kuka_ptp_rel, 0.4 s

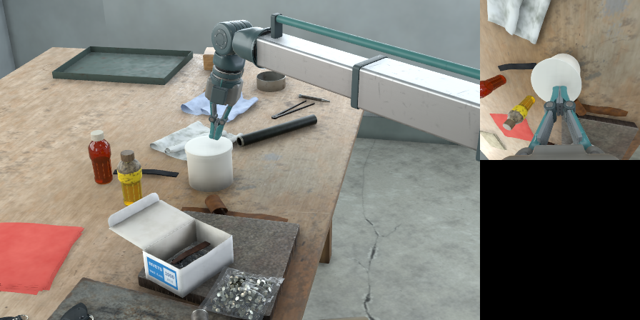R joints 33 91 232 234 7 -80 56, 877 -503 129, 23 0 -97, -97 0 -23, 0. Torso joints 590. Camera 419 858 780, 25 -86 -45, -96 -26 -4

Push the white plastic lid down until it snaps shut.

PTP_REL {A1 -0.98, A2 0.04, A3 13.6, A4 13.5, A5 -3.06, A6 -5.04, A7 0.99}
